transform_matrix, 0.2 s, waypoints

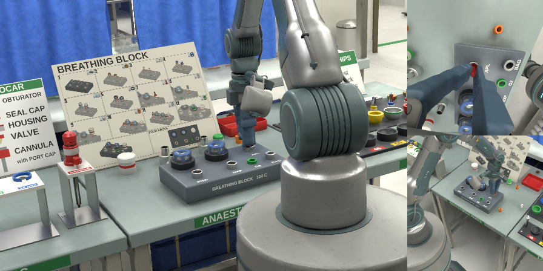R 532 -73 77, -4 0 -100, -100 7 4, 9. Base. Camera -941 559 673, 89 -31 -34, -35 -93 -6
matrix: -0.066 -0.997 -0.040 0.532 -0.998 0.065 0.004 -0.073 -0.002 0.040 -0.999 0.077; gripper: 0.009
base: 0.000 0.000 0.000

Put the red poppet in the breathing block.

matrix: -0.066 -0.997 -0.041 0.532 -0.998 0.065 0.004 -0.073 -0.001 0.041 -0.999 0.076; gripper: 0.008
